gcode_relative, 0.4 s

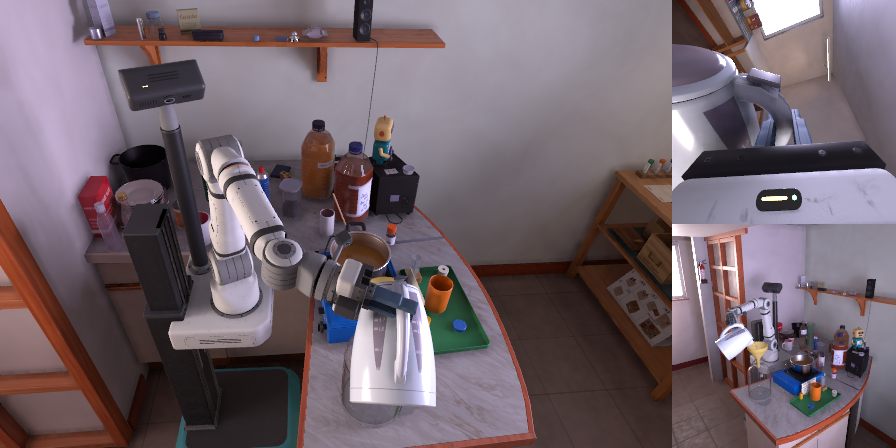R 445 -493 1485, 92 -38 -13, 4 -24 97, 21. Base. Camera 275 -935 2037, 8 77 -63, 100 -7 4

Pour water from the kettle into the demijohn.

G91 G1 X0.0 Y0.0 Z0.0 A0.0 B0.0 C0.0 S0.0
